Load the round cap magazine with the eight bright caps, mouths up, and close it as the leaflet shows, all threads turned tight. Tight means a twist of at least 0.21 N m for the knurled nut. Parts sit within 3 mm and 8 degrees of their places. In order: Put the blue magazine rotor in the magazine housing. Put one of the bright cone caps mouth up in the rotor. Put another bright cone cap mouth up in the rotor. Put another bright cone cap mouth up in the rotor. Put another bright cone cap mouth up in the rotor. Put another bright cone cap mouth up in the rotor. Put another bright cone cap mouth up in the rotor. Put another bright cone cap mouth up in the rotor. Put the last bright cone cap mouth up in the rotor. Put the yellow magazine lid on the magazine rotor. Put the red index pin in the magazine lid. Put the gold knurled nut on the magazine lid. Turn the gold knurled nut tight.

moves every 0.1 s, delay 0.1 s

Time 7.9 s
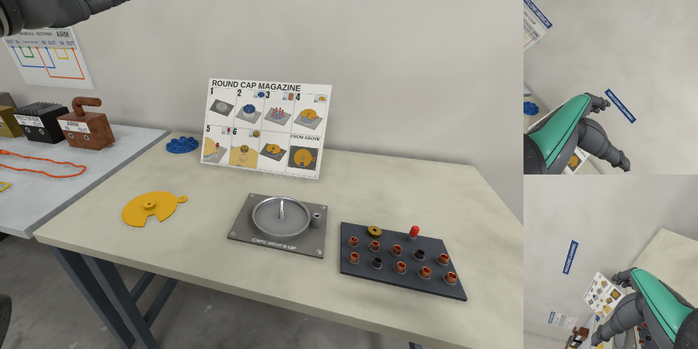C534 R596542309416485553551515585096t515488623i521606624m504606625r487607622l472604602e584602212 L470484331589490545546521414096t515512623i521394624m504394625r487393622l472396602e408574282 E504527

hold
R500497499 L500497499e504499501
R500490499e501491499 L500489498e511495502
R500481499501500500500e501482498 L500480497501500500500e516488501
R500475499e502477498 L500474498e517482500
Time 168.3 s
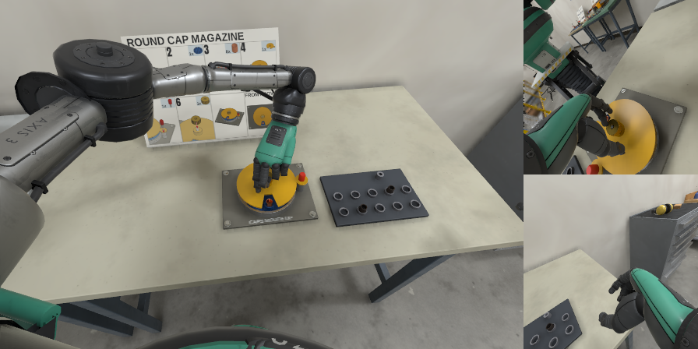C551 R621594314453571553575500566025t515519624i515575626m506543574r490540566l479539559e621518199 L501611343500600500540500592062t514498626i519407627m505434616r490459560l479459553e452540318 E513549

Lt501510498i504492498m501476502r500500502l500502505
Li502495499m500490500r500500502
Lm500493500r500500502l500500502
L500499500500499500500t500499501i500504501m500503500r500500503
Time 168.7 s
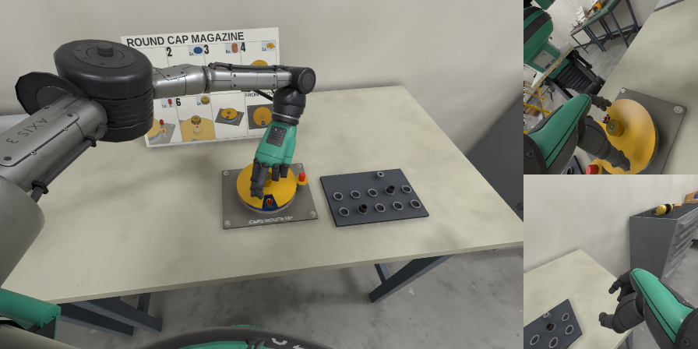C551 R621594313453571553575500566025t515519624i515575626m506543574r490540566l479539559e621518199 L501612343500600500540500592096t515512623i524395624m506395625r490459563l478461559e452540318 E513549

L500499500500493500500t500493502i500510501m500512500e497498500
L499500499500485500500t500488501i500510500m500512500
L499500499500481500500t500487501i500507499m500512500
L500500499500480500500i500508499m500512500
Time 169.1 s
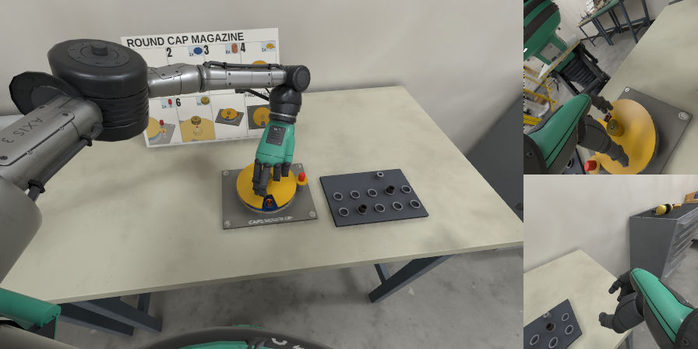C551 R621595314453571553575500566025t515519624i515575626m506543574r490540566l479539559e621518199 L500612343500600500526500596083t515504625i524407626m506406625r490460566l479461560e450540318 E513549

L500500500500481500500i500510500m500512500
L500500500500481500500t500496499i500511500m500512500e486499500
L500500500500480500500t500492499i500511500m500507500
L500499500500480500500t500490500i500505500m500505500
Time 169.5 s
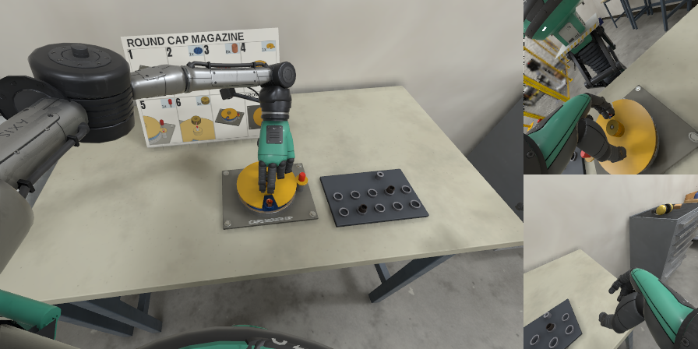C551 R621595314453571553575500566025t515519624i515575626m506543574r490540566l479539559e621518199 L501612343499600500498500600060t515495625i524419626m506421626r490460566l479461560e445540318 E513549

L500500500500481499500t500490500i500505500m500504500
L499500499500481499500t500500499i500501500m500501500
L499500499500481500500t500495499i500506499m500505499r500500499l500500499e481497498
L500500500500481500500t500497500i500502500m500501500r500501500l501500500
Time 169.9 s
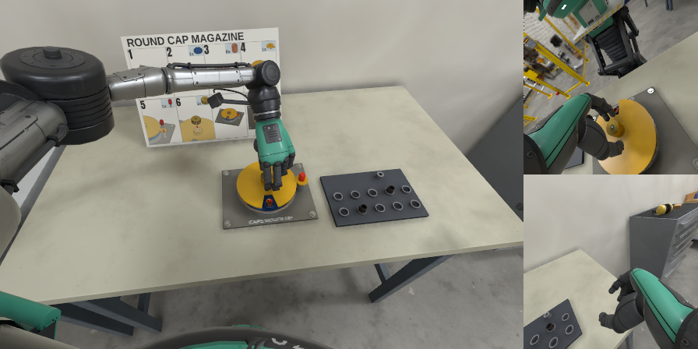C551 R621594314453571553575500566025t515519624i515575626m506543574r490540566l479539559e621518199 L501611343500600500469500595047t515487624i524425626m506425625r490460566l479461560e437541318 E513549

L500500500500481500500t500495500r500500501
L500500500500480500500i500501500m500501500r500500501
L500500500501477500500t500491499i500504499m500504499r500499498l500500498
L500500500501475499500t500498500i500499500m500499500r499500500l499500500e475497494
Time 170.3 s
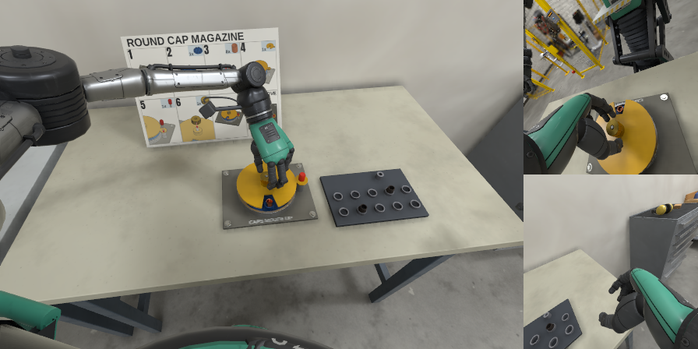C551 R621594314453571553575500566025t515519624i515575626m506543574r490540566l479539559e621518199 L501612343499600500443500582039t515481624i524428625m506428625r490460566l479461560e430540317 E513549

L499499499500483499500r500500501
L500499500r500500501l500500501
hold
hold
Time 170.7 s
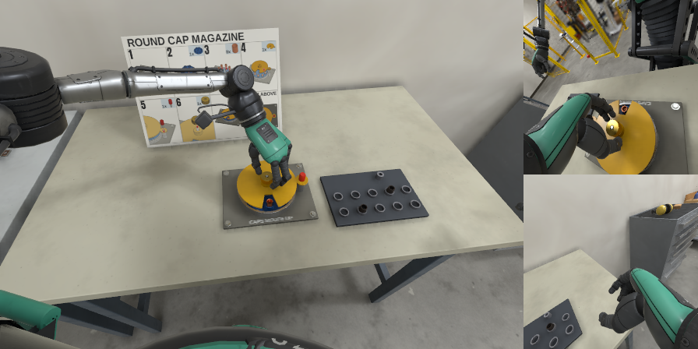C551 R621594314453571553575500566025t515519624i515575626m506543574r490540566l479539559e622518199 L501611343500600500427500569038t515480624i524426625m506426625r490460566l478461560e423539315 E513549

L500499500500502500500t500498500i500502500m500502500
L499499500500503500500t500495500i500505500m500505500
L500499500500503500500i500505500
L500500500500503500500t500496500i500505500m500505500
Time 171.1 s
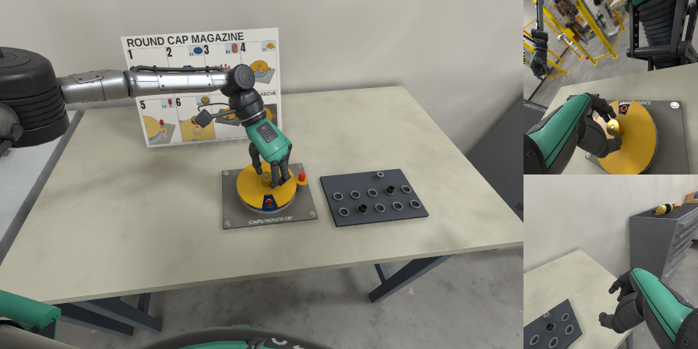C551 R621594314453571553575500566025t515519624i515575626m506543574r490540566l479539559e621518199 L501611343500600500429500571032t515477624i524429625m506429625r490460566l479461560e423539315 E513549

L500500500500504500500t500497500i500505500m500505500
L500500500500505500500t500497500i500505500m500505500
L500499500500509500500t500501500i500505500m500505500
L500499500500514500500t500499500i500501500m500501500
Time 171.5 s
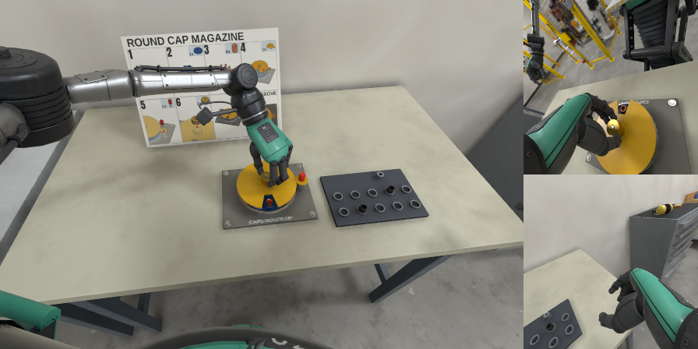C551 R621595314453571553575500566025t515519624i515575626m506543574r490540566l479539559e621518199 L501611343500600500434500576025t516474624i524434626m506435626r490460566l479461560e425540316 E513549

L500500500500516500500t500486497i499507498m500506498r500500498l500500499
L499500500500516500500t502473491i498513495m500511494r500500497l501500497e516498504
L499500500500516500500t502470489i498515495m500513494r500500497
L499500500500517500500t502468487i498517494m500514493r500500497l501499497
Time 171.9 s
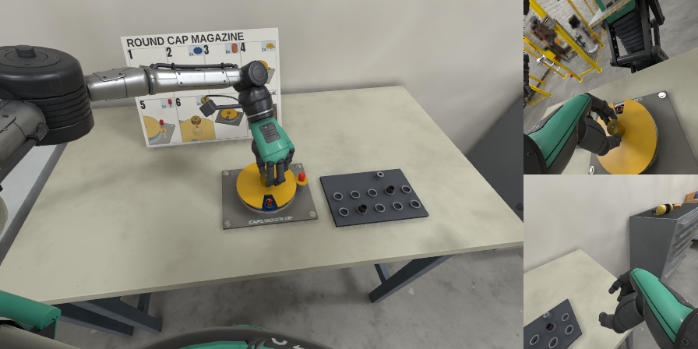C551 R621595313453571553575500566025t515519624i515575626m506543574r490540566l479539559e621518199 L501611343500600500454500589022t516473624i524435625m506436625r490460564l479461558e431540317 E513549

L499499499500517501500t502468486i497518493m499514493r500500497
L499499499500516501500t502468487r500500497l500500498
L499499500500516500500r500500497l500500498
L499499499500517500500
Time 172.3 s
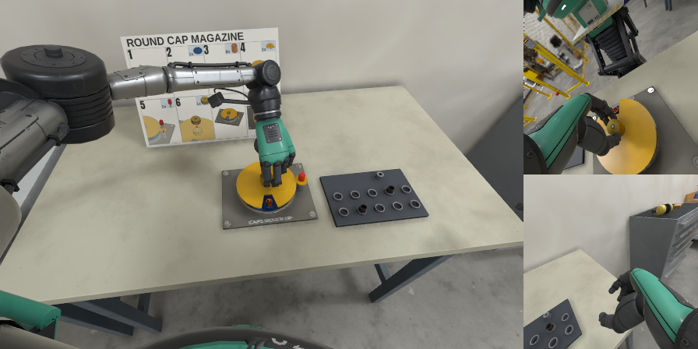C551 R621595313453571553575500566025t515519624i515575626m506543574r490540566l479539559e621518199 L501612343500600500476500597021t516472624i523434625m505437624r490460560l479460555e437540318 E513549

L499499499500517500500t502469487i498519493r500499497l500499498
L499499500500516500500
L498499500500512500500e511496501
L498499500500508501500t499469487m501513494r500499499l500499498
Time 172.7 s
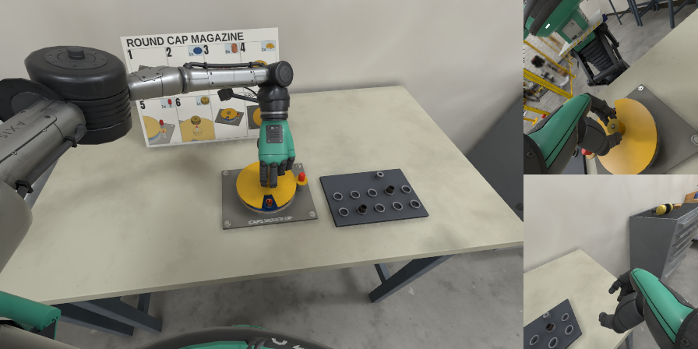C551 R621595313453571553575500566025t515519624i515575626m506543574r490540566l479539559e621518199 L501612343500600500499500600021t518471624i523434625m505438624r490459557l478459553e443541318 E513549

L498499500500506501500
L498499500500506500500
L498499500500506500500t498469487m500512495r499499499
L497499500500506500500
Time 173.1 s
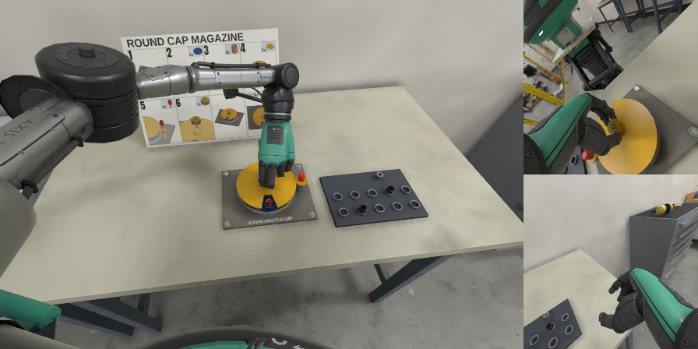C551 R621595314453571553575500566025t515519624i515575626m506543574r490540566l479539559e621519199 L501612343500600499508501600021t518472624i523434625m505438624r490458557l478458551e446540318 E513549

L497499500500506500500
L498499500501506500500
L498499500501505501500t497469487
L498499500500505501500
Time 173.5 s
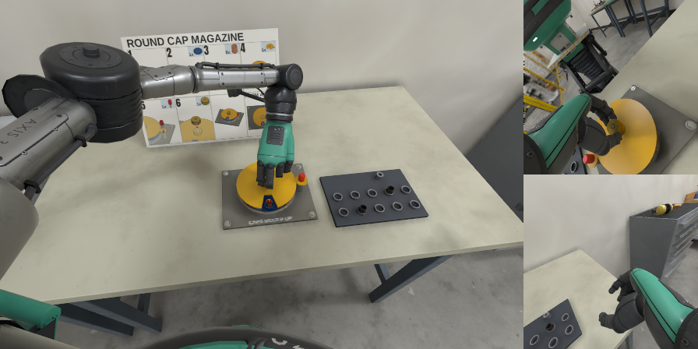C551 R621595314453571553575500566025t515519624i515575626m506543574r490540566l479539559e621519199 L501612343500600500517500599020t518471624i523434625m504438624r490458556l478458551e448540318 E513549

L498499500500506500500
L498499500500506500500t496469487
L498499500500506500500
L498499500500506500500
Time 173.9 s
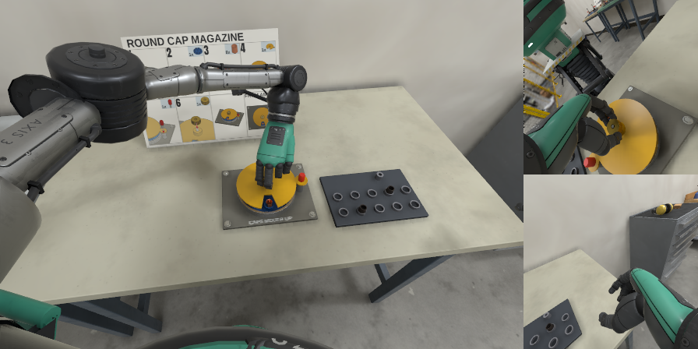C551 R621595314453571553575500566025t515519624i515575626m506543574r490540566l479539559e621519199 L501612343500600499524501597020t518471624i523434625m504438624r490458556l478458551e449540318 E513549

L498499500501506500500t495469487
L498499500501506500500
L498499500500506501500
L498499501500506501500
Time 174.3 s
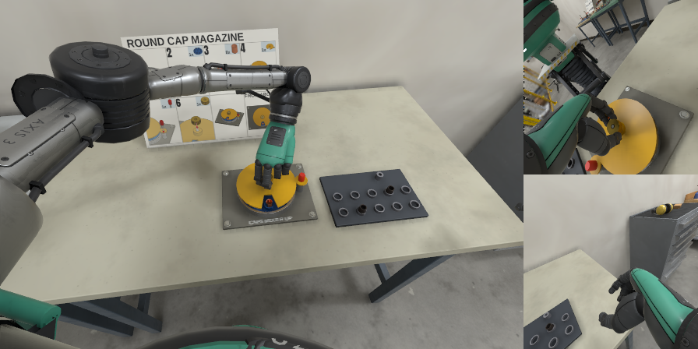C551 R621595314453571553575500566025t515519624i515575626m506543574r490540566l479539559e621519199 L501612343500600500532500595020t518471624i523434625m504438624r490458556l478458551e450540318 E513549

L498499500501506500500t494469487
L499500500500499500500
hold
hold
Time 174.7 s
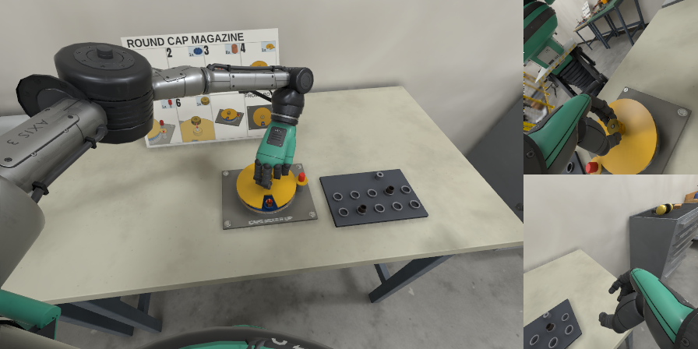C551 R621595314453571553575500566025t515519624i515575626m506543574r490540566l479539559e621519199 L501612343500600499534501594020t517471624i523434625m504438625r490458556l478458551e451540318 E513549

hold
Lt494470487
Lt497477492i499514496m501509496
Lt498492498i500505499m501503499
Lt500501500i500499500m500499500
Lt500501500i499499500
Lt499501500i499498500m500498500
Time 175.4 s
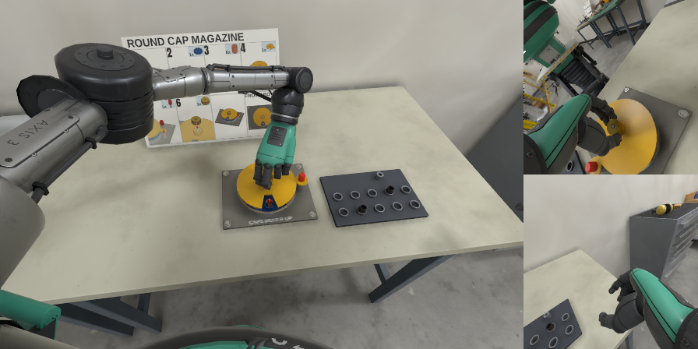C551 R621595314453571553575500566025t515519624i515575626m506543574r490540566l479539559e621519199 L501612343500600499534501594024t517473624i524433626m504436625r490458556l478458551e451541318 E513549

Lt500501500i500498500m500498500
Lt499505500i500495500m500494500r500501501l500501501
Lt499512500i500490500m501487500r500503503
Lt499509500i500493500m501489500r500502506l501502505
Lm501494500l501501504
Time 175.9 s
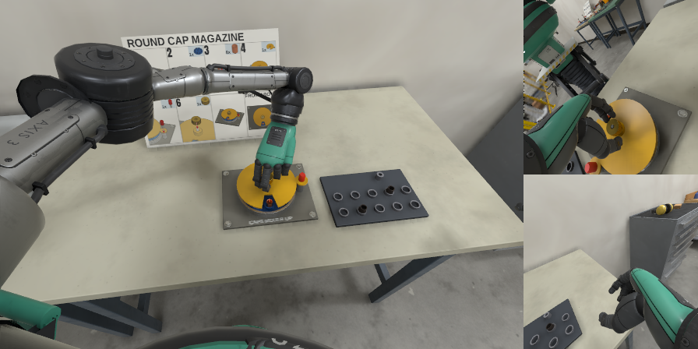C551 R621595314453571553575500566025t515519624i515575626m506543574r490540566l479539559e621519199 L501612343500600499534501594041t516482624i523425626m505426625r490460558l478459552e451540318 E513549

Lm501499500
Lr500500502l500500502
L500498499r500500502
L499490499r500500502l500500502
L497480499r500500502
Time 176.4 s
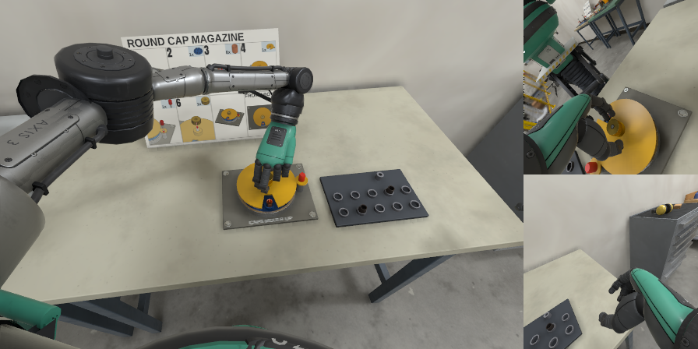C551 R621595314453571553575500566025t515519624i515575626m506543574r490540566l479539559e621519199 L501612343500600499534501594046t515484624i523423626m506423625r490460563l478460557e451540318 E513549

L490473498r500500502l501500502
L481470496
L469470493e462481500
L462472491e457480497
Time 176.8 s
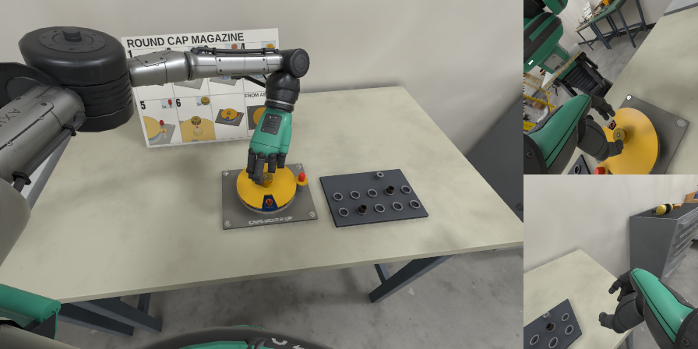C551 R621595314453571553575500566025t515519624i515575626m506543574r490540566l479539559e621519199 L497601342500600500534500594046t515484624i523423626m506423625r490460566l479461559e444535319 E513549

L460475490
L462478491
L468482493
L475486495
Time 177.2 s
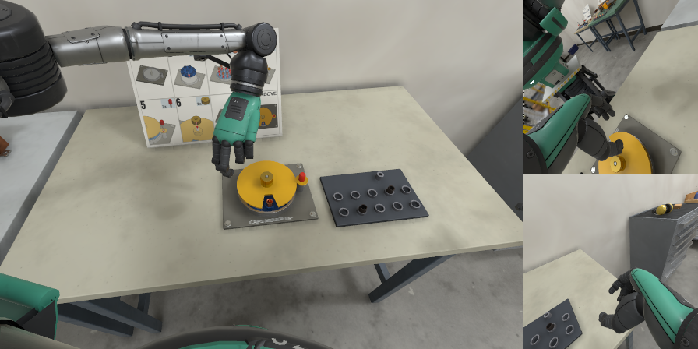C551 R621595314453571553575500566025t515519624i515575626m506543574r490540566l479539559e622519199 L481590338500600500534500594046t515484624i523423626m506423625r490460566l479461559e426528316 E513549

L486493497
hold
hold
L501500500
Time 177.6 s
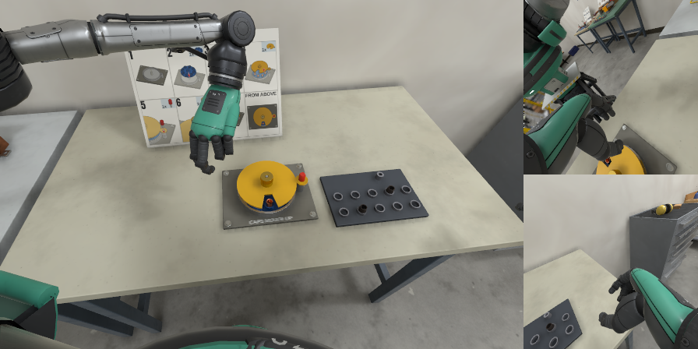C551 R621595314453571553575500566025t515519624i515575626m506543574r490540566l479539559e622519199 L474587337500600500534500594046t515484624i523423626m506423625r490460566l479461559e419527314 E513549

hold
hold
hold
hold
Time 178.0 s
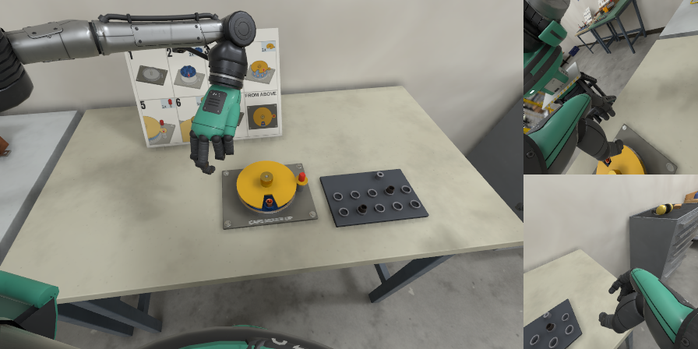C551 R621595314453571553575500566025t515519624i515575626m506543574r490540566l479539559e621519199 L474587337500600499534501594046t515484624i523423626m506423625r490460566l479461559e419527314 E513549

hold
hold
hold
hold
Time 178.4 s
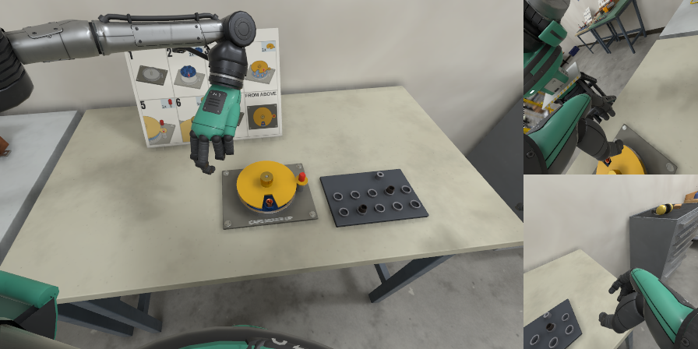C551 R621595314453571553575500566025t515519624i515575626m506543574r490540566l479539559e621519199 L474587337500600499534501594046t515484624i523423626m506423625r490460566l479461559e419527314 E513549

hold
hold
hold
hold
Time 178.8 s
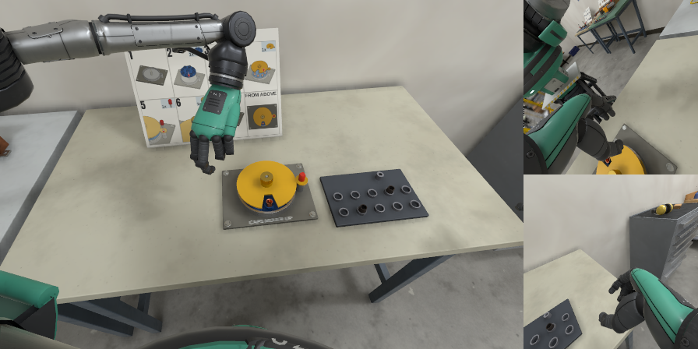C551 R621595314453571553575500566025t515519624i515575626m506543574r490540566l479539559e621519199 L474587337500600499534501594046t515484624i523423626m506423625r490460566l479461559e419527314 E513549

done
